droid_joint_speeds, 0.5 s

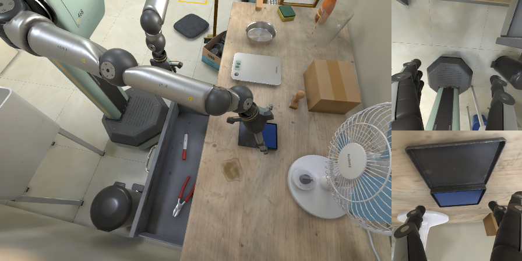R joints 79 15 -35 16 -48 -38 -39, 879 -307 867, 56 4 -83, -5 100 1, 123, tips 0 -72 145, 23 100 131, 0 69 146, -23 100 131. L joints 91 2 -106 101 -74 -2 -81, 407 -55 758, 0 0 -100, 0 -100 0, 126, tips 0 76 145, 23 -74 147, 0 -74 147, -23 -74 147. Torso joints 639. Camera 707 -614 1478, -12 40 -91, 98 21 -4

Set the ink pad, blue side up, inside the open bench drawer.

[-0.10, 0.03, -0.05, 0.10, 0.01, 0.05, 0.05, 0.02, 0.000, 0.000, 0.000, 0.000, 0.000, 0.000, 0.000, 0.000, 0.000, 0.000, 0.000, 0.000, 0.00, 0.00, 0.00, 0.00, 0.00, 0.00, 0.00, 0.00, 0.000, 0.000, 0.000, 0.000, 0.000, 0.000, 0.000, 0.000, 0.000, 0.000, 0.000, 0.000, 0.000]
